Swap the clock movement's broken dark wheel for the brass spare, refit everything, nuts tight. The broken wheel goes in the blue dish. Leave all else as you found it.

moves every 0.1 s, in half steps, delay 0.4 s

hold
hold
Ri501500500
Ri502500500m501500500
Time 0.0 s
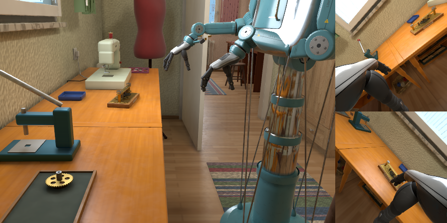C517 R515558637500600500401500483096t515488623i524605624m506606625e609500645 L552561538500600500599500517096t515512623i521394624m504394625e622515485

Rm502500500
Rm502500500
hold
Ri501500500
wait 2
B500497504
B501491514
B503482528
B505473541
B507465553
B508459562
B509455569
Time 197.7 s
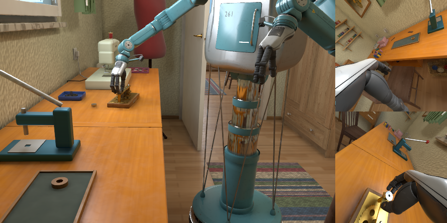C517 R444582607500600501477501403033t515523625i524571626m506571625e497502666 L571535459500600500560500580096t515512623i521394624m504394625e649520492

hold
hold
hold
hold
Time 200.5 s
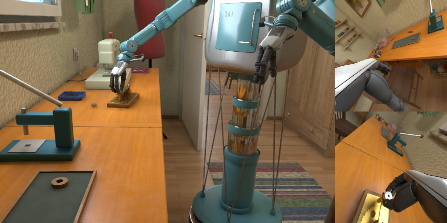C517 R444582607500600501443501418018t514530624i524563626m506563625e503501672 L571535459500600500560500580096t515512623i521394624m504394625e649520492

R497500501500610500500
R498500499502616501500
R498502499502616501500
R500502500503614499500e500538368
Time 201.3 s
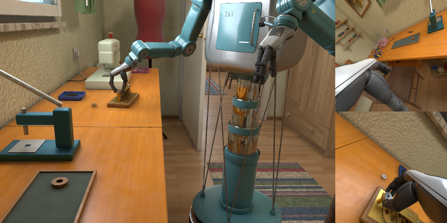C517 R444581607499600499408500540018t515529625i523562625m506562625e524533640 L571535459500600500560500580096t515512623i521394624m504394625e649520492

R499500497501614498500
R501500498499614497500
R501500498501598498500t502509498i500497499m500498499
R502500496502558496500t501502500i500499500m500499500
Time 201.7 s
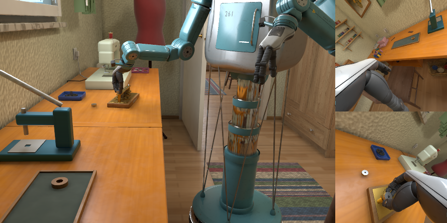C517 R444582607499600499466500594018t515529625i523562625m506562625e515531617 L571535459500600500560500580096t515512623i521394624m504394625e650520492

Rt501499500i500501500m500501500
R502500496499504497500t501498500i500502500m500501500
R501500498498486499500t501498500i500503500m500502500
R501500498498442499500t501497500i500503500m500502500
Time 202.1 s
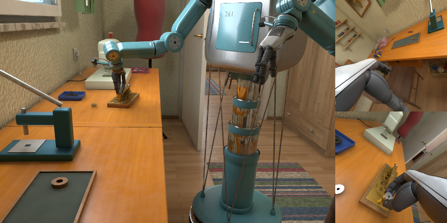C517 R444582607499600500537500593018t513529625i524561625m506563625e502520604 L571535459500600500560500580096t515512623i521394624m504394625e649520492

R501502498501404498500t501494500i500507500m500507500e569560557
R503502497501388498500t501496500m500507500
R503502499500386500500t500498499m501504500
R501500498498388499500
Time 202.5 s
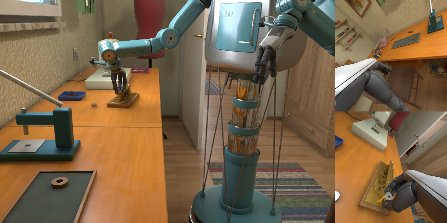C517 R443581607499600500533500594023t514526625i524564625m506565625e505523606 L571535459500600500560500580096t515512623i521394624m504394625e649520492

R501500498500388500500e544514618
R500500500500386500500t500501500
R499502502498386499500
R499500502498388499500
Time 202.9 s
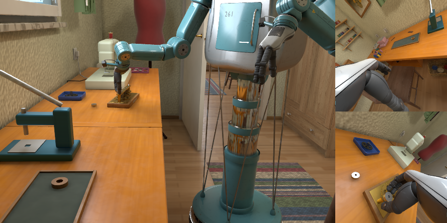C517 R444582607500600500456500590034t515522625i524570625m506571625e519533624 L571535459500600500560500580096t515512623i521394624m504394625e649520492

R499498502498388499500e479438626
R498498499498386499500
R497500501496392498500
R497500503496406498500
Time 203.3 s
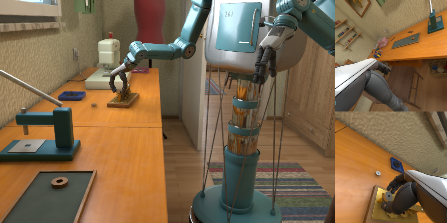C517 R444582606500600501405500530033t515523624i524570625m507571625e523530650 L571535459500600500560500580096t515512623i521394624m504394625e649520492

R497498503496418498500
R495496502496426498500
R491496505498434499500
R488496508500440500500
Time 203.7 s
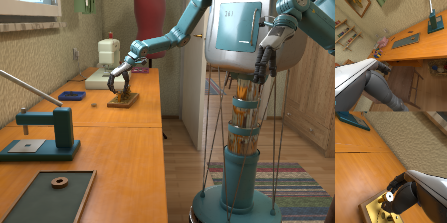C517 R445582606500600501412501453032t515523624i524570625m507571625e512512670 L571535459500600500560500580096t515512623i521394624m504394625e650520492

R491496505500442500500
R495496502498430499500
R496498500498416499500
R496498498498404499500
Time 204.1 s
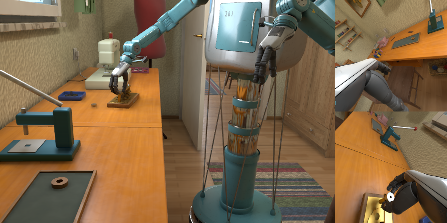C517 R445582606500600501447501415032t515523624i524570625m507571625e499499671 L571535459500600500560500580096t515512623i521394624m504394625e650520492

R499500497500396500500
R501498498500406500500
R498498499500444500500
R499498502
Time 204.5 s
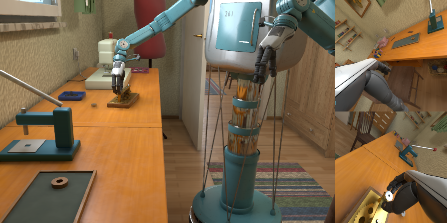C517 R444582607500600501489501401032t515523624i524570625m507571625e497502665 L571535459500600500560500580096t515512623i521394624m504394625e650520492

hold
hold
Rt500502500i500498500m500498500
Rt500505500i500495500m500495500
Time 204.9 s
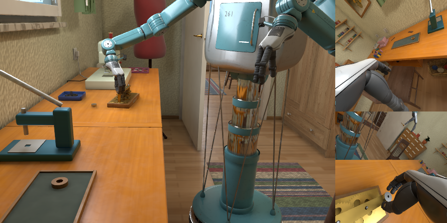C517 R444582606500600499548499412032t515523624i524570625m507571625e489505648 L571535459500600500560500580096t515512623i521394624m504394625e650520492

Rt500505500i500495500m500495500
Rt500505500i500495500m500495500
Rt500505500i500494500m500495500
Rt500499500m500495500
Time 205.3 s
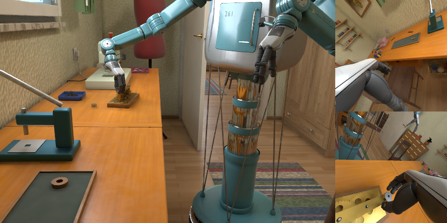C517 R444582606500600500548500412031t515524624i524570625m507570625e489505648 L571535459500600500560500580096t515512623i521394624m504394625e650520492

Rt500502499i500499499m500499499
Rt501507498i499497499m500498499
Rt501513497i499496499m499496498
Rt501514496i499494498m499494497
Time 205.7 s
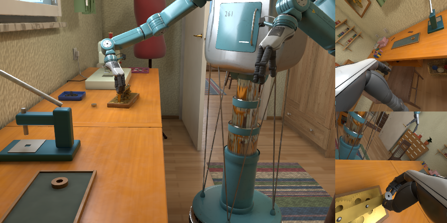C517 R444582607500600500548500412021t515528625i524564626m507564626e489505648 L571535459500600500560500580096t515512623i521394624m504394625e650520492

R500500500500502500500i499493498
R498502499500536500500t502513497i499493498m500493498
R498500499500580500500
R499500502499600502500m500494498
R499500502499600502500e538472587
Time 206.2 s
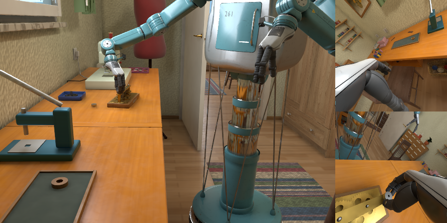C517 R444582607500600500547500412018t515530624i524563625m506563625e489505648 L571535459500600500560500580096t515512623i521394624m504394625e650520492

R500500500500590500500
R500500500500576500500
R501502498497566501500e516488527
R502502496497562501500e537522516
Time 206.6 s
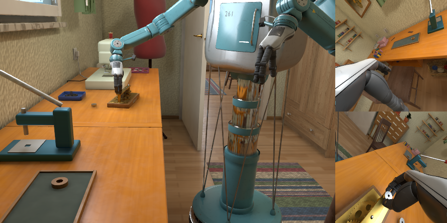C517 R444582607500600501488501401018t516530624i524563626m506563625e497503665 L571535459500600500560500580096t515512623i521394624m504394625e650520492

R502500496498566499500e554554507
R501500498498572499500
R498502499499578502500
R498500499502592501500
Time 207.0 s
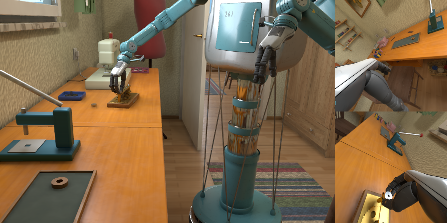C517 R444582606500600501442501419018t515529625i524563625m506563625e501500672 L571535459500600500560500580096t515512623i521394624m504394625e649520492

R498500499500606500500
R497502501500614500500
R500502500502616501500
R500500500502616501500
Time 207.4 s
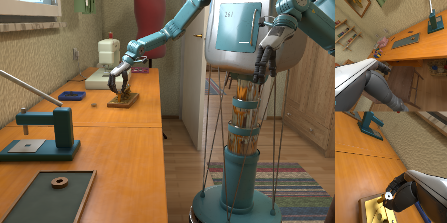C517 R444582606500600500408500461018t514529625i524562625m506563625e515517667 L571535459500600500560500580096t515512623i521394624m504394625e649521492

R500502500502614501500
R498502499503614499500e472508371
R501502498501614498500e451488384
R500500500501614498500t501515496m500496499
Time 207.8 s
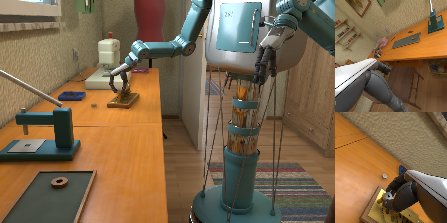C517 R444582607500600499409500540018t515529625i524562625m506562625e524532643 L571535459500600500560500580096t515512623i521394624m504394625e649521492

R500500500501614498500
R500500500501614498500
R500500500501612498500t503512497i499496499
R501500498502578496500t502505499i500498499m500498499
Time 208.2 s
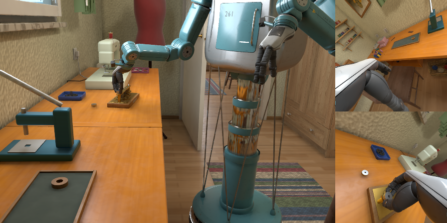C517 R444582607499600499466501594018t514528625i524561625m506562625e517532619 L571535459500600500560500580096t515512623i521394624m504394625e650520492

R501500498502536496500t501500500i500501500m500500499
Rt501498500i500501500m500501500
R501500498498500499500t501498500i500502500m500501500
R501500498498466499500t501498500i500503500m500502500
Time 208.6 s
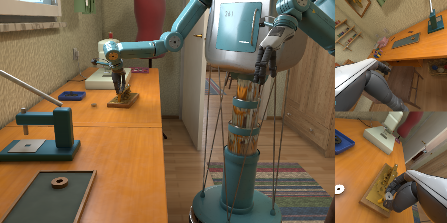C517 R444582607499600500537500593019t512529625i524562625m506563625e503521604 L571535459500600500560500580096t515512623i521394624m504394625e650520492

R501502498501422498500t501496500i500505500m500505500e559554544
R503502497501394498500t501496500i500507500m500507500
R503500497498386499500t502498500m500505500
R501500498498386499500m500502500
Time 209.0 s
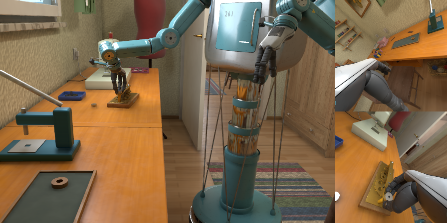C517 R443582607499600500533500594024t513526625i524564625m506565625e503521605 L571535459500600500560500580096t515512623i521394624m504394625e650520492

R500502500500386500500e550520614
R499502502500386500500
R499500502498386499500
R500500500498388499500e508470630
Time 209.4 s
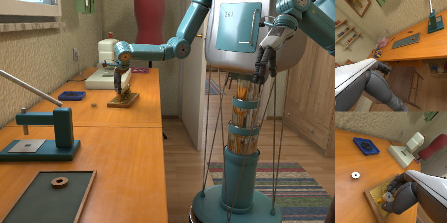C517 R444582607500600500456500590033t515523625i524570625m506571625e518532622 L571535459500600500560500580096t515512623i521394624m504394625e649520492

R498498499497388501500
R497500501498388499500
R497498501498388499500
R497498501496398498500
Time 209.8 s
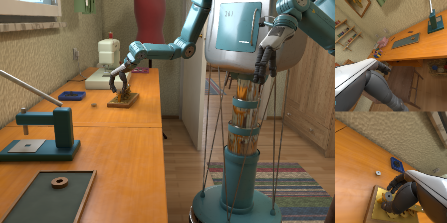C517 R444582606500600501405500530033t515523625i524571625m506571625e523531647 L571535459500600500560500580096t515512623i521394624m504394625e650520492

R497498503496412498500
R494498504496422498500
R491496505498432499500
R490496509498440499500
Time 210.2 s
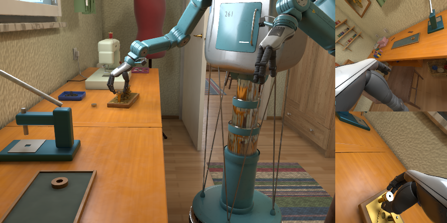C517 R445582606500600501412501453033t515523625i524571625m506571625e514515668 L571535459500600500560500580096t515512623i521394624m504394625e649520492

R490496507500442500500
R492496503499438502500
R496498498498426499500
R499498497498412499500
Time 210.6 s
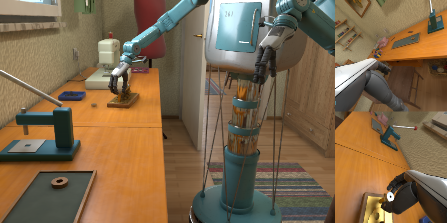C517 R445583606501600501447501416033t515523625i524571625m506571625e500499671 L571535459500600500560500580096t515512623i521394624m504394625e649520492

R499498497498400499500
R498500499500394500500
R499498497500420500500
R501496498500462500500
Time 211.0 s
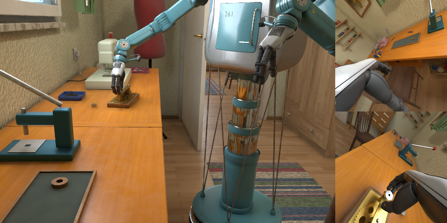C517 R444582607500600501496501400033t515523625i524571625m506571625e496503663 L571535459500600500560500580096t515512623i521394624m504394625e649520492

R501500503502490501500
hold
hold
R498500499
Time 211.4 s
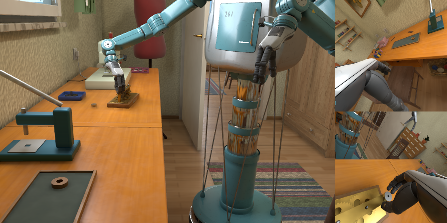C517 R444582606500600499548499412033t515523625i524571625m506571625e489505648 L571535459500600500560500580096t515512623i521394624m504394625e649520492

Rt500503500m500499500
Rt500507500i500496500m500495500
hold
Rt500506500i500496500m500495500
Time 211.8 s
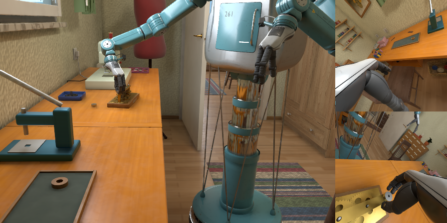C517 R444582606500600500548500412033t515523625i524571625m506571625e489505648 L571535459500600500560500580096t515512623i521394624m504394625e649520492

Rt500500499i500496500m500495500
Ri500496500m500495500
Ri500496500m500497500
Ri500495500m500500499
Rt500503500i500499500m500498499
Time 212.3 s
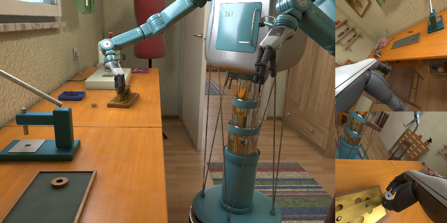C517 R444582607500600500548500412023t515528625i524567625m506565625e489505648 L571535459500600500560500580096t515512623i521394624m504394625e649520492

Rt501508499i499498499m500495498
R499500502500502500500t501510498i499497498
R499500502500532500500i499496499m500494499
R499500502500574500500i499495499
R499500502500598500500m499494498e546484597
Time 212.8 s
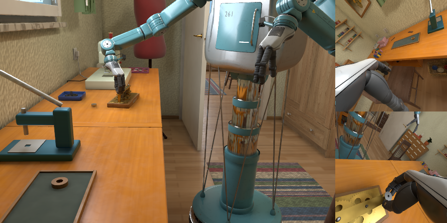C517 R444582606500600500548500412020t515528624i524563626m507563625e489505648 L571535459500600500560500580096t515512623i521394624m504394625e649520492

R499500502500600500500t501510497
R499500502500592500500t501511497i499494498m499493497
R500500500499578502500t501512497i499493498m500493497
R502500501497568501500e515482531
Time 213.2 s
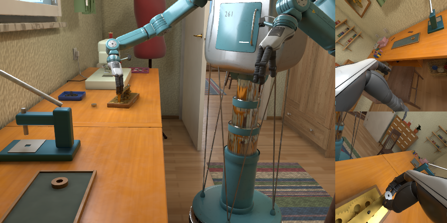C517 R444582607500600501508501400019t515529624i524563625m507562626e495504660 L571535459500600500560500580096t515512623i521394624m504394625e649520492

R503500499497562501500e529516518
R502500496498564499500i499494498e551548508
R502500496500572500500
R500500500500578500500
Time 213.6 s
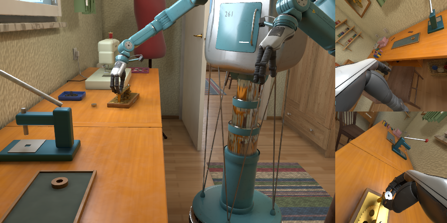C517 R444582607500600501452501412018t515529624i524563625m506562625e499498671 L571535459500600500560500580096t515512623i521394624m504394625e650520492

R500500500500590500500
R500500500502604501500
R500500500502612501500
R500500500502614501500
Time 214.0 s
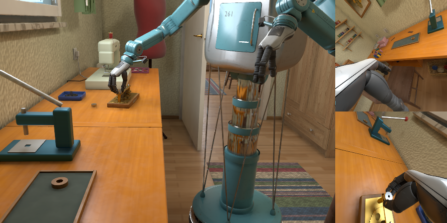C517 R444582606501600500416500446018t513529624i524562625m506562625e511511670 L571535459500600500560500580096t515512623i521394624m504394625e650520492

R498500499502614501500
R498500499502616501500t503513497e493534368
R499500497503616499500
R501500498501614498500e457494380
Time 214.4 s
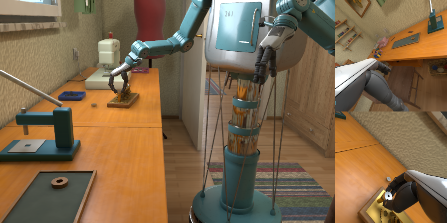C517 R444582607500600499402500518018t514529624i524562625m506562625e523529651 L571535459500600500560500580096t515512623i521394624m504394625e650520492

R501498498501614498500
R499498497503614499500e433462400
R499498497503614499500
R498498499501612498500t504513496i499497499m500495498
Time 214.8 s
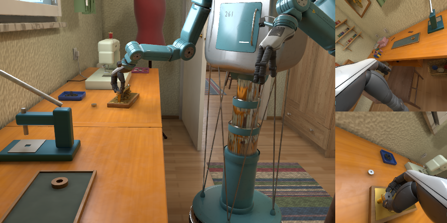C517 R444582607500600499446501584018t514528624i524561625m506561625e520533626 L571535459500600500560500580096t515512623i521394624m504394625e649520492

R499498497501582498500t502506499i500499500m500498499
R499498497501538498500t501500500i500501500m500499500
R499498497500512500500t500498500m500501500
R499498497500502500500t501498500i500501500
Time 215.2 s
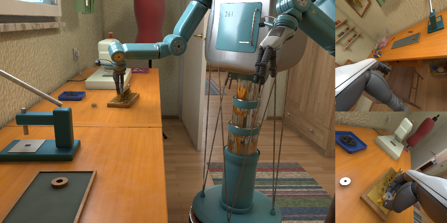C517 R444582607500600500524500597018t513528624i524561625m506561625e506524607 L571535459500600500560500580096t515512623i521394624m504394625e649520492

R499500497498470499500t501498500i500502500m500502500
R498500499499426497500t501496500i500504500m500503499
R503500499500396500500i500506500m500507499
R503500499500388500500m500507499e574554585
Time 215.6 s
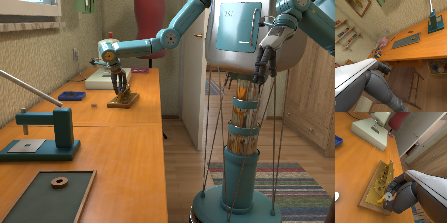C517 R444582607499600500541500591022t513526624i524563625m506563626e501520605 L571535459500600500560500580096t515512623i521394624m504394625e649520492

R503502499500388500500t501499500i500504500m500505500
R500502500500388500500t501500500m500501501
R500502500500388500500e538508620
R500500500500388500500
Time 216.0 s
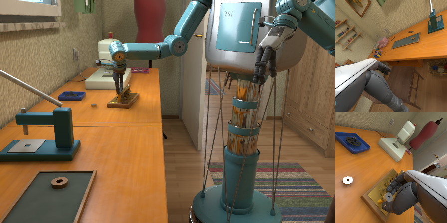C517 R444582607500600500478500598031t514523624i524568625m506570625e514530616 L571535459500600500560500580096t515512623i521394624m504394625e649520492

R500500500498390499500
R500500500498390499500e492454626
R497500501498388499500
R497500501498388499500
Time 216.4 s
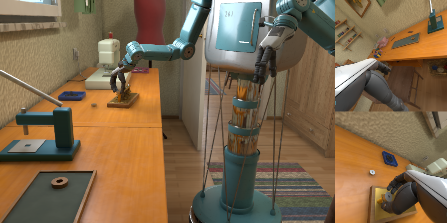C517 R444582607500600501415499552033t515523624i524570625m506571626e523532640 L571535459500600500560500580096t515512623i521394624m504394625e650520492

R497498501496398498500
R497498501496410498500
R497498503496418498500
R494496504498428499500
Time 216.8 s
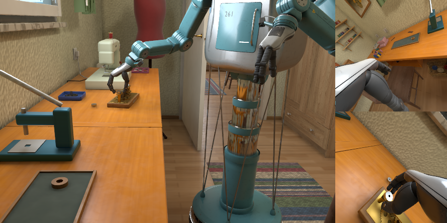C517 R444582606500600501403500474033t515523624i524570625m506571626e518520664 L571535459500600500560500580096t515512623i521394624m504394625e650520492

R490496509498440499500
R490496507500444500500
R492496503500450500500
R496496498498470499500
